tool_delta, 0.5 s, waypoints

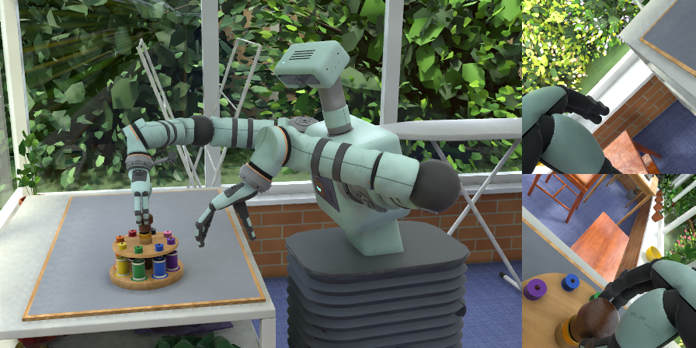R -277 478 1411, 0 100 0, 6 0 -100, 36, tips 13 14 104, 20 63 105, 5 63 105. L -65 422 1128, 0 100 0, 97 0 23, 81, tips 13 10 103, 18 -89 104, 3 -90 105. Base. Camera 634, 0 25 97, 100 0 0

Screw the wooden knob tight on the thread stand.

R500500501500500526481t502527493i498486497m499487496 L500501500 B500500500
